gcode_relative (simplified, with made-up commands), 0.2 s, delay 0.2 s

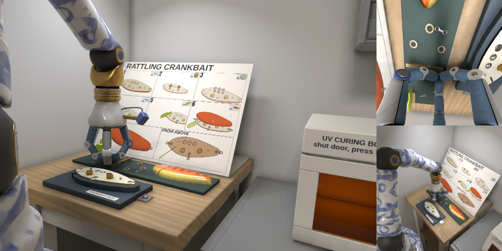R 462 -123 16, -1 0 -100, -46 89 0, 5, tips 0 -11 131, 9 5 131, -9 5 131. Camera -202 -135 229, 95 -26 -18, -26 -97 4

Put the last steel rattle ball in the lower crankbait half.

G91 G1 X2.4 Y2.4 Z-3.1 A0.0 B0.0 C0.0 S8.7
